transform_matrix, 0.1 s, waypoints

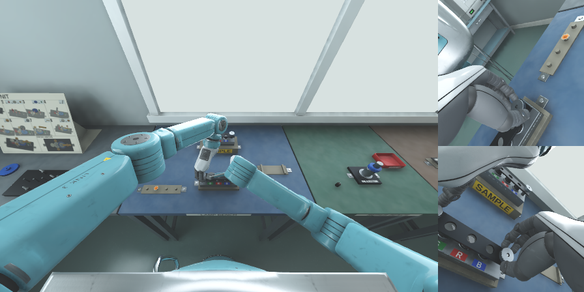R 438 -62 73, 0 0 -100, 98 -18 0, 19, tips 10 30 123, 26 62 124, 5 67 125. L 440 63 72, 0 0 -100, 94 -35 0, 18, tips 26 -30 124, 22 -67 125, 5 -59 124. Base. Head 0 48. Camera 118 0 607, 67 0 -74, 0 -100 0
right matrix: 0.183 0.983 0.001 0.438 0.983 -0.183 0.000 -0.062 0.000 0.001 -1.000 0.073; gripper: 0.019; thumb: 0.010 0.030 0.123; index: 0.026 0.062 0.124; middle: 0.005 0.067 0.125
left matrix: 0.345 0.938 -0.002 0.440 0.938 -0.345 -0.001 0.063 -0.002 -0.001 -1.000 0.072; gripper: 0.018; thumb: 0.026 -0.030 0.124; index: 0.022 -0.067 0.125; middle: 0.005 -0.059 0.124
base: 0.000 0.000 0.000
head: 0.001 0.837

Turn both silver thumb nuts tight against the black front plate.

right matrix: 0.180 0.984 -0.002 0.438 0.984 -0.180 -0.003 -0.063 -0.004 -0.001 -1.000 0.073; gripper: 0.027; thumb: 0.011 0.024 0.123; index: 0.026 0.067 0.124; middle: 0.005 0.073 0.125
left matrix: 0.345 0.938 0.000 0.441 0.938 -0.345 0.003 0.066 0.003 -0.001 -1.000 0.073; gripper: 0.027; thumb: 0.023 -0.024 0.124; index: 0.022 -0.073 0.125; middle: 0.005 -0.067 0.124
head: 0.005 0.841
